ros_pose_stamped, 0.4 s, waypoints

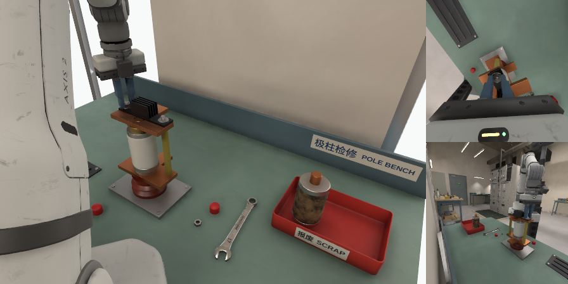R 154 575 262, 0 -1 -100, 96 29 -1, 16. Base. Camera 162 -135 594, 25 79 -56, 95 -30 0
pose: {position: {x: 0.1544, y: 0.5745, z: 0.2619}, orientation: {x: 0.595, y: 0.803, z: -0.006, w: 0.003}}
gripper: {position: 0.0161}
base: {forward: 0.0000, left: 0.0000, turn_left: 0.000}

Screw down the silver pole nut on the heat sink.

pose: {position: {x: 0.1556, y: 0.5773, z: 0.2617}, orientation: {x: 0.888, y: 0.461, z: -0.001, w: 0.004}}
gripper: {position: 0.0000}
